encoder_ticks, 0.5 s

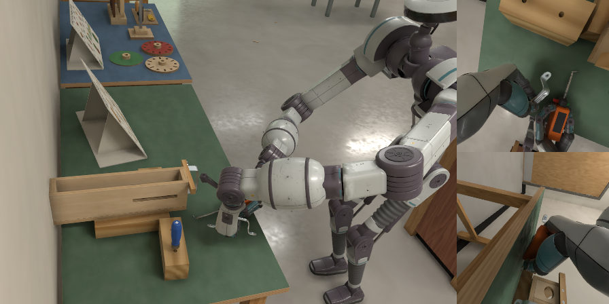R joints 55 19 -61 95 9 -27 -44, 754 171 832, 91 11 -39, -11 99 2, 36, tips 26 30 154, 30 87 155, 5 85 154. L joints 106 41 -105 66 109 -79 78, 775 269 879, -49 -63 -61, -27 -55 79, 2, tips 21 -47 153, 29 -69 155, 6 -69 154. Torso joints 490. Base. Camera 1146 1197 1888, -26 -76 -60, -97 23 13
2678,2262,1350,3129,2153,1742,1545,36,26,30,154,30,87,155,5,85,154,3253,2512,852,2794,3283,1147,2935,2,21,-47,153,29,-69,155,6,-69,154,490,0,0,2048

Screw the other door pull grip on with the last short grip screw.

2684,2261,1347,3123,2160,1742,1545,20,27,58,146,30,69,150,5,79,151,3253,2512,852,2794,3283,1147,2935,0,26,-70,144,29,-53,149,6,-61,151,490,0,0,2048
